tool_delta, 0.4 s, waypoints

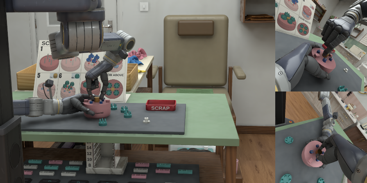R -161 394 1708, -1 100 0, -96 -1 -28, 8, tips 17 31 124, 15 63 125, 6 45 63, -11 43 56, -22 42 51. L -162 434 1704, 94 25 -22, -27 19 -94, 96, tips 15 9 124, 21 -109 121, 4 -105 126, -12 -102 123, -28 -101 104. Base. Camera 485, 0 22 98, 100 1 0

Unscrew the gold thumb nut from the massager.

R500500500500501500506t500496500i500503500m500499500r500500500l500500500 L498501501499500499491t498485502i498504502m501511501r500505501l500499500 B500500500
